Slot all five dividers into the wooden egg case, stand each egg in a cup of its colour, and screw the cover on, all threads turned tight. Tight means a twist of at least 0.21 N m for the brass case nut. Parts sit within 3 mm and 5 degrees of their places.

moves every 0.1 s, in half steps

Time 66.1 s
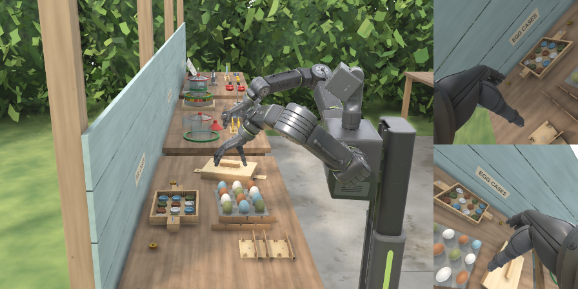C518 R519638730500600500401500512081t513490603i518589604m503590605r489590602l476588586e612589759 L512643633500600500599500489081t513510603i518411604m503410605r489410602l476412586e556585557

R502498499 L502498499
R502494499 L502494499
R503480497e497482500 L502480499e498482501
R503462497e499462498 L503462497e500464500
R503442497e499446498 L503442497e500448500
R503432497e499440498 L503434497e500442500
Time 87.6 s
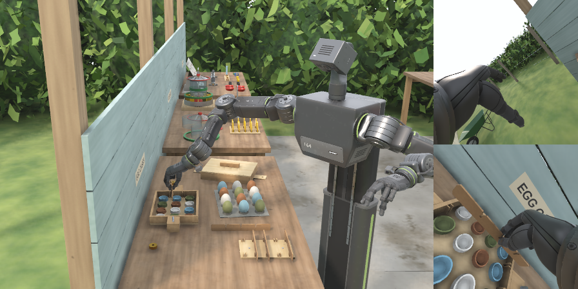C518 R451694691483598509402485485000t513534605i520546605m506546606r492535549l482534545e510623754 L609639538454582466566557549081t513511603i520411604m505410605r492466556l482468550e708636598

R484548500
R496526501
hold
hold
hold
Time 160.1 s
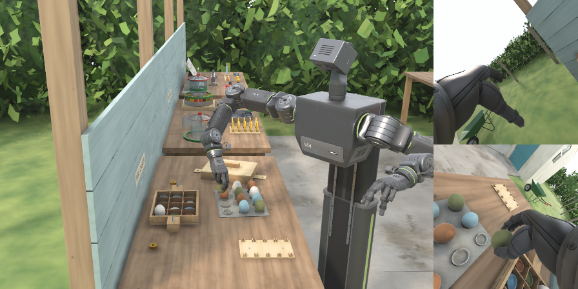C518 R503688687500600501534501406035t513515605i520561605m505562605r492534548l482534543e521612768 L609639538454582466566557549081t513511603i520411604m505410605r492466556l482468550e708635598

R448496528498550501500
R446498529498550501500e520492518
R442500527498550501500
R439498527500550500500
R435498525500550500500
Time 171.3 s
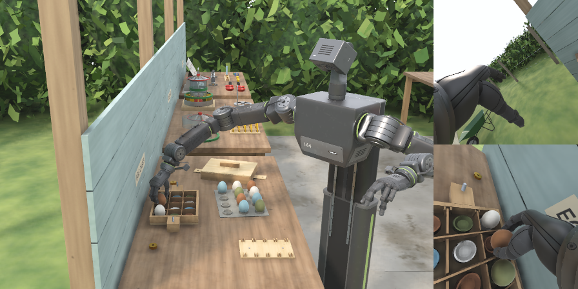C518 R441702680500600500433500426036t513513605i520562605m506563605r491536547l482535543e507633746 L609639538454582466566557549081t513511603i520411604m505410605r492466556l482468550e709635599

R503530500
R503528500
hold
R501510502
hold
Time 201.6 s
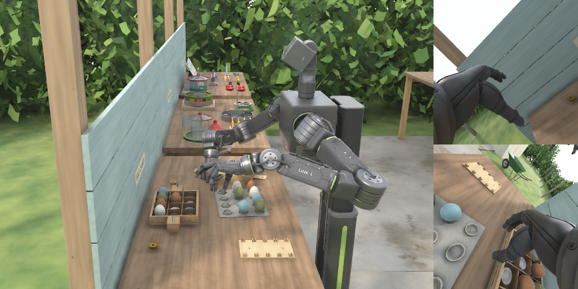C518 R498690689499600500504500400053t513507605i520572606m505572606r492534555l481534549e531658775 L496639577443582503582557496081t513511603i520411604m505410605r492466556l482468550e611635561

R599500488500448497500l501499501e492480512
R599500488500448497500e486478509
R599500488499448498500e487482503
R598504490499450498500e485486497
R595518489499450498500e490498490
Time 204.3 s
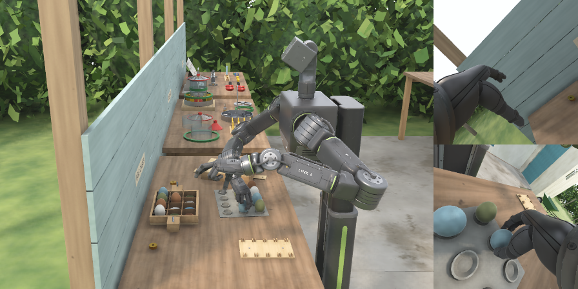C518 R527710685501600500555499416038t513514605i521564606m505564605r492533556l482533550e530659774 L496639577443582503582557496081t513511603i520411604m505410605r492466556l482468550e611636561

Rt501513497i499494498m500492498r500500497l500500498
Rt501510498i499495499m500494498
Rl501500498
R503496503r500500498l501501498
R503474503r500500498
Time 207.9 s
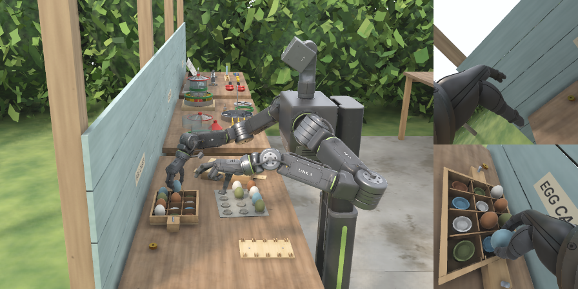C518 R454699710500600501433501426035t513515604i520563605m505563605r491536547l482535543e528658773 L496639577443582503582557496081t513511603i520411604m505410605r492466556l482468550e611636561

R504512499498500501500
R503522497
R503532497
R503532500
R503532500
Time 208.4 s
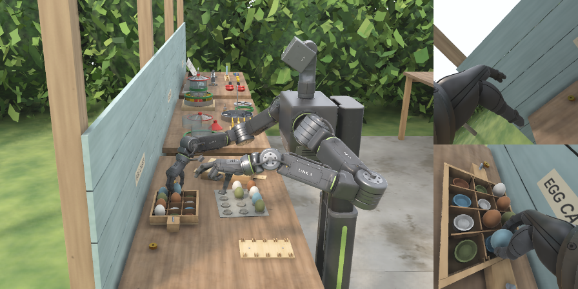C518 R455703710500600500433500426035t513515604i520563605m505563605r491536547l482535543e529660772 L496639577443582503582557496081t513511603i520411604m505410605r492466556l482468550e611636561

R503528500
hold
hold
hold
hold
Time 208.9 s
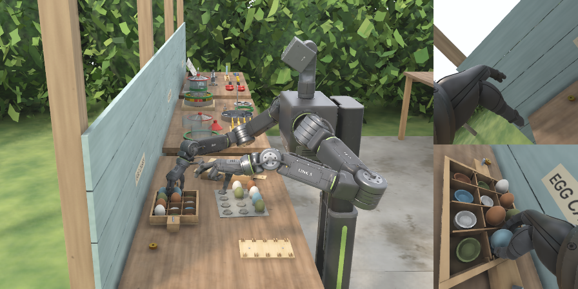C518 R455707710500600500433500426035t513515604i520563605m505563605r491536547l482535543e529661771 L496639577443582503582557496081t513511603i520411604m505410605r492466556l482468550e611636561

hold
Rt500507499i500497499m500496499
Rt500501500i500500501m500499500
R501496502t500499500i500501500m500501500
R501490502t500499500i500502500m500502500
R501470502t500498500i500502500m500502500
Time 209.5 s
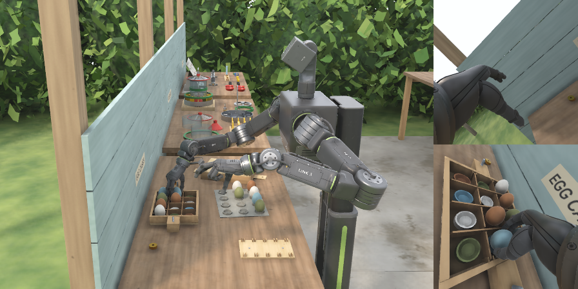C518 R455706710500600500433500426039t513513604i520565605m505565605r491536547l482535543e529661771 L496639577443582503582557496081t513511603i520411604m505410605r492466556l482468550e611636561

R504448502498498501500t500497500i500503500m500503500
R517426504498492501500t500494500i500506500m500506500r500500502l500499503
R534416506500482500500t500498500i500502500m500502500r500499503
R556426508500470500500t500496500i500504500m500504500r501498504l500498505
R574446511500460500500t500498500r500499505l500499503
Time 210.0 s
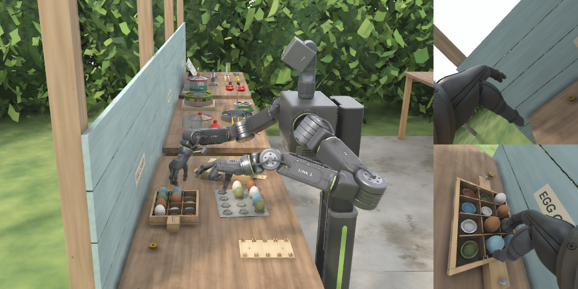C518 R458694710499600500439499421048t512509604i520569606m505569605r491534550l481534546e529657776 L496639577443582503582557496081t513511603i520411604m505410605r492466556l482468550e611636561

R585470512499454498500r500500503l500500502
R592486515499450498500t500499500m500502500r500501503l501500501
R594494513499450498500i500501500m500501500r500500502l501500501
R594498513500448500500l500500501e532482541
R595500512502448499500l500500501
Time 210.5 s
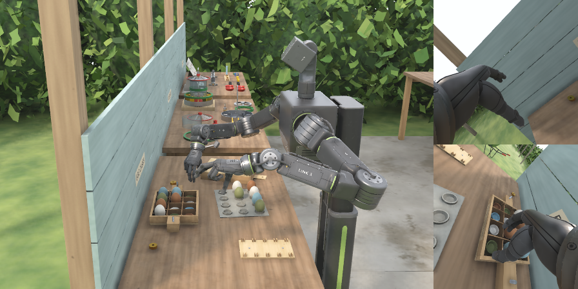C518 R475690712499600499467499406053t512507604i520572606m505572605r492534555l482533549e536654785 L496639578443582503582557496081t513511603i520411604m505410605r492466556l482468550e611636561

R595500512500448497500r500500501l500500501
R595500512500448497500
R594500513499448498500
R595500515499448498500
R595502515499448498500t500499500i500501500m500501500
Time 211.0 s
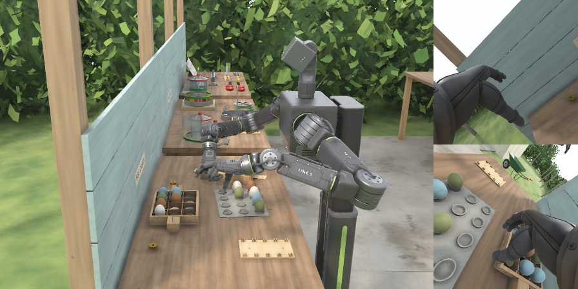C518 R493690715499600500501500400053t512507604i520572606m505572605r492534555l482533549e542651791 L496639578443582503582557496081t513511603i520411604m505410605r492466556l482468550e611636561

R594500513500448500500e520472528
R594500513500448500500e517468527
R594502513500448500500e513466525
R594504513500450497500e511466522
R591520513500450497500e511478517
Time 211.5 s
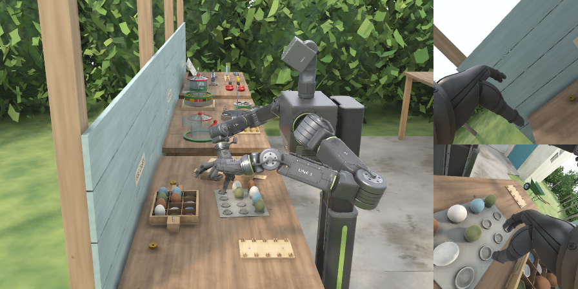C518 R513690717499600500538500407054t512506604i520573606m506573605r492534556l482533549e546645796 L496639578443582503582557496081t513511603i520411604m505410605r492466556l482468550e611635561

R585536512500454497500
R567552509499464498500
R544554506499478498500
R524542504500488500500
hold
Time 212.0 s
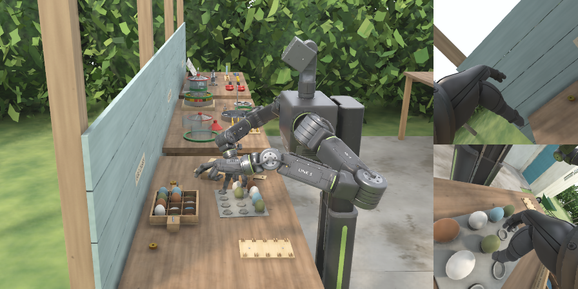C518 R523699718500600499555499416054t512506604i520573606m506573605r492534556l482533549e548645797 L496639578443582503582557496081t513511603i520411604m505410605r492466556l482468550e611635561

hold
hold
hold
hold
R501520502
R503540503502500499500t500503500i500498500m500497500
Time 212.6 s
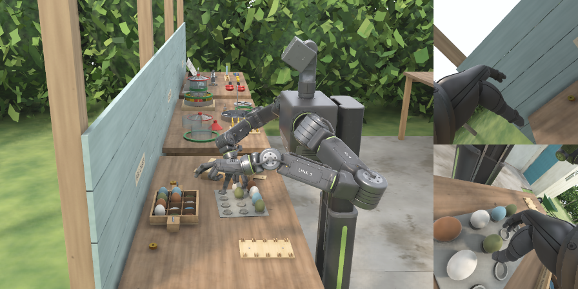C518 R523700718500600500555500417054t512506604i520573606m506573605r492534556l482533549e548646797 L496639578443582503582557496081t513511603i520411604m505410605r492466556l482468550e611635561

R503554503t500505500i500496500m500495500
R503554503t500505500i500496500m500495500
R501540502t500505500i500496500m500495500
Rt500504500i500495500m500495500
Rt500504500i500495500m500495500
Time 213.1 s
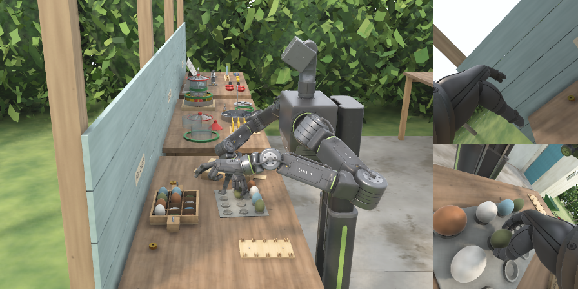C518 R523710719501600500555500417040t513513604i520566606m505565605r492534556l482533549e549649795 L496639578443582503582557496081t513511603i520411604m505410605r492466556l482468550e611635561

Rt500504500i500495500m500495500
Rt500504500i500494500m500501500
Rt500502500i500498500m500499500
Rt501508499i499496499m500496499r500500498l501500499
Rt501513498i499494499m500492498l501500498
Rt501510499i499495499m500494499r500500497
Rt501510498i499493499m500493498l500500498
R501494502t501511498r500500498l500500498
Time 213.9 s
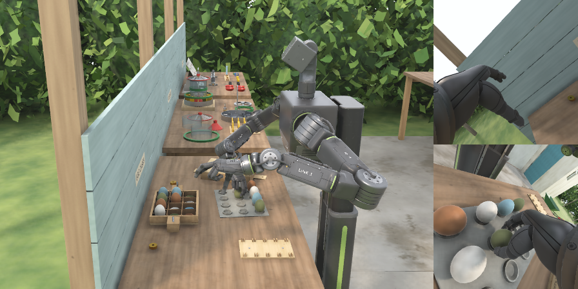C518 R523710719500600500555500417036t513515604i520564605m506564605r492534553l482533547e549650795 L496639577443582503582557496081t513511603i520411604m505410605r492466556l482468550e611635561

R501474502r500500498
R501446502r500500498l500501498
R503420500t500512498r500500498
R502404499500502500500m499494499r500500498l500501498
R491396492500506500500t500513498i499493499m499493499r500500498e479456512
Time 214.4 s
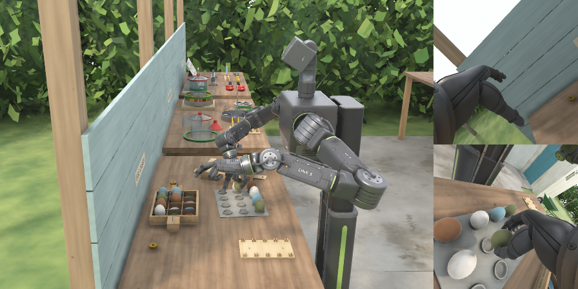C518 R523697719500600500555500416036t513515604i520563605m505564605r492534550l482534544e548646797 L496639578443582503582557496081t513511603i520411604m505410605r492466556l482468550e611635561

R475398479500514500500t501515497i499492498m500492498r500501498l500501498e466460502
R448418460500526500500m500492498
R426444439499538498500i500492499r500501499
R408470426499546498500t501516497
R399486418498552501500
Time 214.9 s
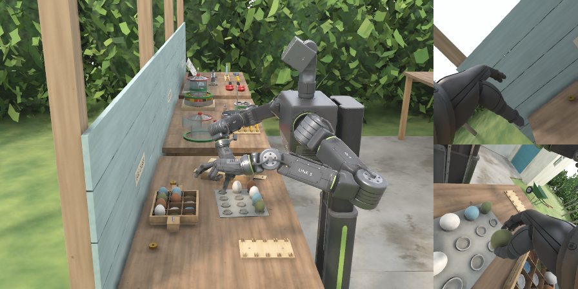C518 R511685709501600501536500407035t513515604i521563605m505563605r492535548l482535543e539643794 L496639578443582503582557496081t513511603i520411604m505410605r492466556l482468550e611635561

R396494415498554501500r499501499
R396496415498554501500
R394498416498554501500
R393500414500554503500
R393500414500556503500
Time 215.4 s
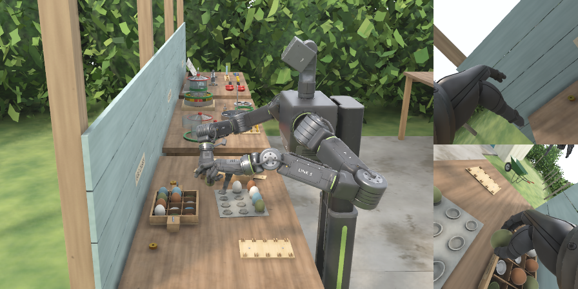C518 R490684693501600500501500400035t513515604i521563606m505563605r491536547l482535543e526648780 L496639578443582503582557496081t513511603i520411604m505410605r492466556l482468550e611635561

R393500414500556503500
R393498414500556503500
R394500416500554503500
R393502414498554504500e466530386
R397512416498552504500e486558364
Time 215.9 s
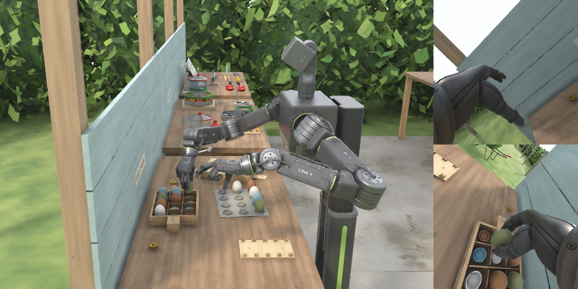C518 R468684676501600500465500406035t513515604i521563606m505563605r491536547l482535543e516651761 L496639577443582503582557496081t513511603i520411604m505410605r492466556l482468550e611635561

R413538429500546503500e506568368
R434566445501538502500e516560391
R460580468501526502500
R480578485
R492556496500506503500
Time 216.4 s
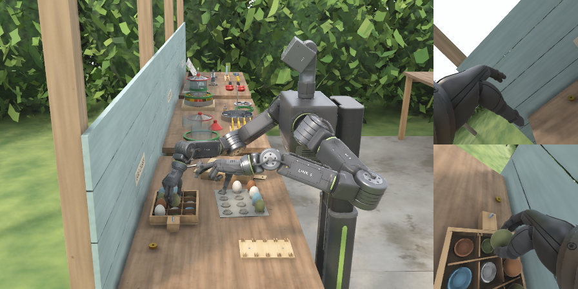C518 R457696667501600500447501415035t513515604i521563606m505563605r491536547l482535543e517661742 L496639577443582503582557496081t513511603i520411604m505410605r492466556l482468550e611636561

R498532501
R501514502
hold
hold
hold
R503512503
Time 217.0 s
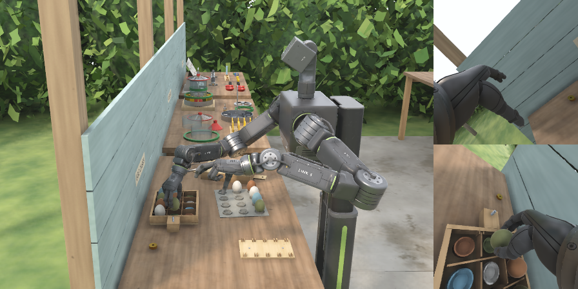C518 R457699667500600500446500416035t513515604i521563606m505563605r491536547l482535543e518663741 L496639577443582503582557496081t513511603i520411604m505410605r492466556l482468550e611636561

R503522503
R501532502
R501532502
R503530500
R503526500
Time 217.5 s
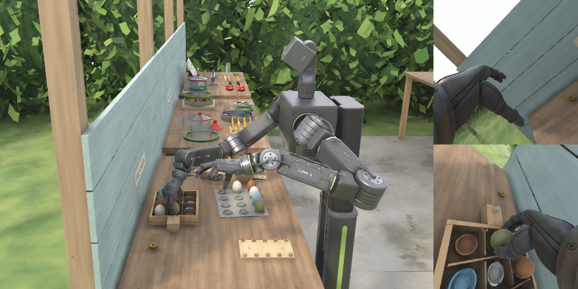C518 R457704667500600500446500416035t513515604i521563606m505563605r491536547l482535543e520664740 L496639577443582503582557496081t513511603i520411604m505410605r492466556l482468550e611636561

R504518502
hold
hold
R501500502
Rt501513498i498494499m500494499
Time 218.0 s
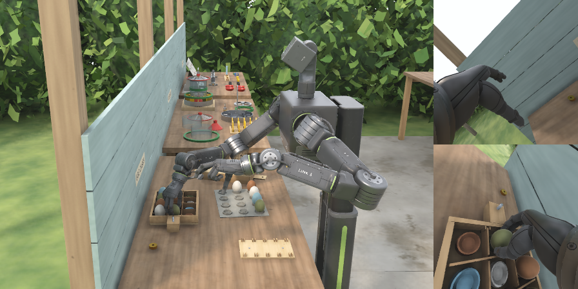C518 R457707667500600500446500416035t513515604i521563606m505563605r491536547l482535543e520665740 L496639577443582503582557496081t513511603i520411604m505410605r492466556l482468550e611636561

Rt501511498i498495499m500495499
Rt501508499i499496499m500496499
Rt500503500i500498500m500498500
R501496502t500499500i501500500m500501500
Rt500499500i501501500
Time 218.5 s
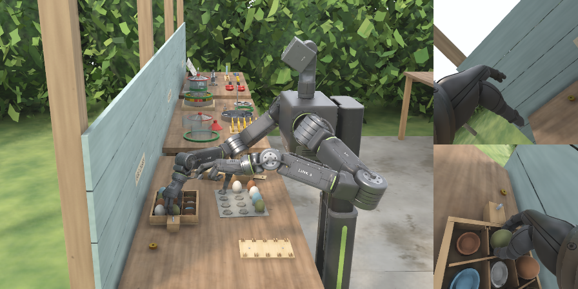C518 R457707666500600500446500416038t512513605i520563606m505564606r491536547l482535543e520665740 L496639577443582503582557496081t513511603i520411604m505410605r492466556l482468550e611636561

R501490502t500499500i501502500m500502500
R503470503t500498500i500503500m500503500
R504446505t500495500i500507500m500506500r500499501l500499501
R513424515500494500500t500494500i499507500m500506500r500498503
R527414530500486500500t500499500i499502500m500501500r500499505l500498504
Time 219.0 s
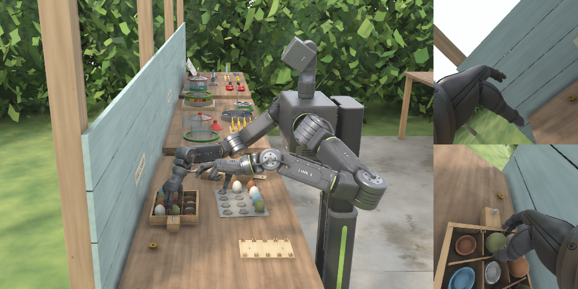C518 R458699667500600500448500415050t512508605i520571606m505570606r491534549l481534544e519663741 L496639577443582503582557496081t513511603i520411604m505410605r492466556l482468550e611636561

R551426556500474500500t500498500i500502500m500502500l500499503
R573448580500464500500i500501500r500500502l501499505
R590472597499456498500t500498500r500500502
R598488606500450497500l501500503e540486620
R603496609500448497500r500500502e542472626
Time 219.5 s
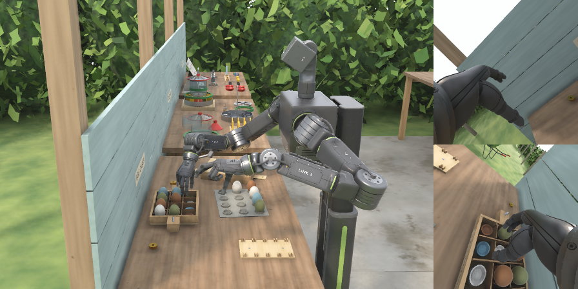C518 R470690681499600500467499406052t512507605i520572606m505572606r491534553l482533549e523662759 L496639578443582503582557496081t513511603i520411604m505410605r492466556l482468550e611636561

R604498611502446499500i500501500m500501500r500500502l500500501e545460626
R604500611500446497500e551456621
R604500611500446497500e553444617
R604500611500448497500e559442609
R606500612500448497500t500499500
